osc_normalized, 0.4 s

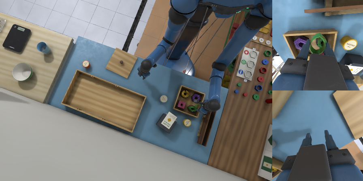R 323 -387 70, 8 -9 -99, -76 -65 -1, 46. L 559 77 98, 2 0 -100, 86 -52 1, 49. Base. Camera 647 -421 1371, -15 -1 -99, -6 100 0

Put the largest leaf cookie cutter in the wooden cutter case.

[-0.319, -0.503, -0.018, 0.040, 0.035, -0.212, 0.03, 0.054, -0.181, -0.122, 0.003, 0.023, 0.328, 0.18, 0.000, 0.000, 0.000]
